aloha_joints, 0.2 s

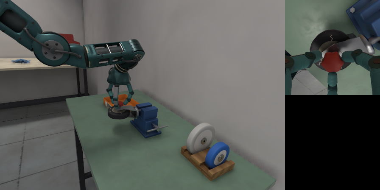R joints 2 41 56 39 -110 75, 566 50 147, 0 0 -100, 38 -92 0, 40, tips 0 -30 152, 24 14 151, -24 14 151. Torso joints 826. Base. Camera 291 -561 446, 51 78 -36, 85 -52 6
[0.031, 0.709, 0.972, 0.678, -1.924, 1.306, 0.27, 0.000, -0.030, 0.152, 0.024, 0.014, 0.151, -0.024, 0.014, 0.151, 0.826, 0.000, 0.000, 0.000]

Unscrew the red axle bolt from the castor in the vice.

[0.036, 0.647, 1.094, 0.703, -1.843, 1.499, 0.27, 0.000, -0.030, 0.152, 0.023, 0.013, 0.151, -0.024, 0.014, 0.151, 0.826, 0.000, 0.000, 0.000]
